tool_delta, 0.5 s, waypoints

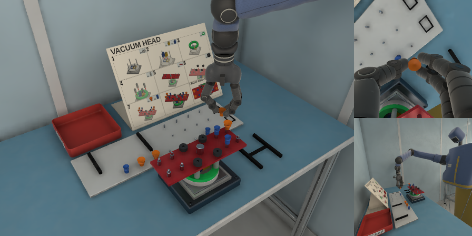R 150 642 852, 5 100 -1, 98 -5 -17, 13, tips 0 -19 176, 15 18 177, -15 16 178. Base. Camera 755, 0 63 78, 100 0 0

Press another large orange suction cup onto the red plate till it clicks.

R398536415499500504487t500508497i500493498m500492497 B500500500
